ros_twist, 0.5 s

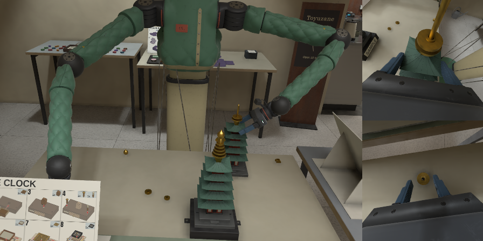R 980 -454 46, 27 3 -96, 9 -100 0, 52. L 535 257 237, -2 -81 -58, -100 3 0, 92. Base. Camera 1816 -12 889, -90 -1 -44, -2 100 3

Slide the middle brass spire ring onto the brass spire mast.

right_twist: {linear: {x: 0.002, y: 0.001, z: -0.054}, angular: {x: -0.02, y: 0.00, z: 0.00}}
right_gripper: {position: 0.052}
left_twist: {linear: {x: 0.000, y: 0.000, z: 0.000}, angular: {x: 0.00, y: 0.00, z: 0.00}}
left_gripper: {position: 0.087}
cmd_vel: {linear: {x: 0.000, y: 0.000}, angular: {z: 0.000}}
